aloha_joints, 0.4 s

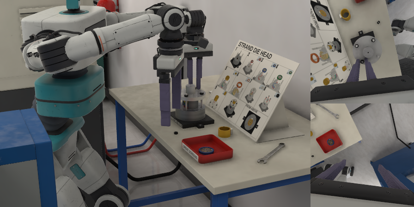R joints 110 57 -94 89 -79 103 -146, 479 -345 225, 0 0 -100, 0 -100 0, 128. L joints 90 52 -84 107 92 -96 -10, 444 238 123, 0 0 -100, -91 -42 0, 19. Torso joints 284. Base. Camera 762 -1642 706, -23 92 -32, 97 24 -2
[1.569, 0.902, -1.462, 1.866, 1.600, -1.675, -0.173, 0.15, 1.922, 0.991, -1.636, 1.560, -1.378, 1.800, -2.556, 1.00, 0.284, 0.000, 0.000, 0.000]

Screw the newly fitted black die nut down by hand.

[1.597, 0.902, -1.487, 1.864, 1.615, -1.667, 0.762, 0.15, 1.927, 0.988, -1.634, 1.555, -1.376, 1.807, -2.557, 1.00, 0.281, 0.000, 0.000, 0.000]
